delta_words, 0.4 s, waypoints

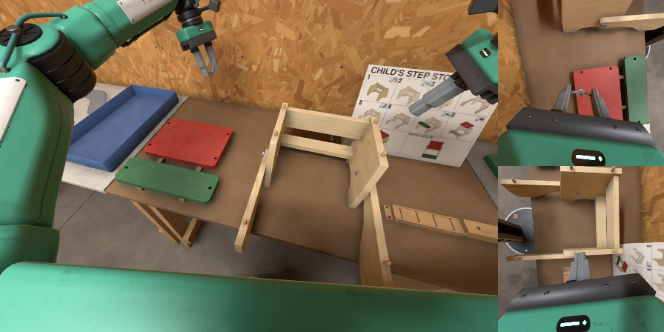R 345 213 325, -32 93 20, 15 -16 98, 0. L -127 264 623, 28 94 -19, -54 -1 -84, 39. Base. Camera 537, 0 77 63, 100 0 0

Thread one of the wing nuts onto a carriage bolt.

R left 2 up 1 tipaway 0 L left 2 tipaway 0 close 10 B500501500
